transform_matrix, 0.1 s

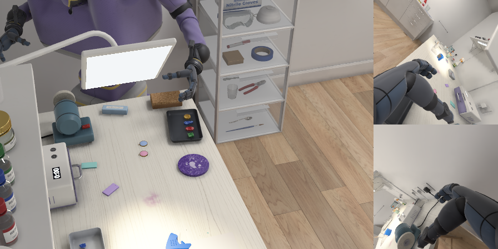R 368 -114 172, 36 92 -14, 90 -38 -19, 83, tips 17 -11 104, 26 92 107, 7 92 107. L 262 490 149, 89 -46 -7, -43 -87 25, 83, tips 17 11 104, 26 -92 107, 7 -92 107. Camera 1583 1280 1208, -68 -38 -62, -49 87 0
right matrix: 0.228 0.905 0.361 0.368 0.059 -0.382 0.922 -0.114 0.972 -0.189 -0.141 0.172; gripper: 0.083; thumb: 0.017 -0.011 0.104; index: 0.026 0.092 0.107; middle: 0.007 0.092 0.107
left matrix: 0.174 -0.427 0.887 0.262 0.196 -0.868 -0.456 0.490 0.965 0.253 -0.067 0.149; gripper: 0.083; thumb: 0.017 0.011 0.104; index: 0.026 -0.092 0.107; middle: 0.007 -0.092 0.107

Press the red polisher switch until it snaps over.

right matrix: 0.227 0.905 0.361 0.368 0.058 -0.382 0.922 -0.114 0.972 -0.188 -0.139 0.157
left matrix: 0.173 -0.427 0.887 0.262 0.196 -0.868 -0.456 0.489 0.965 0.253 -0.066 0.134
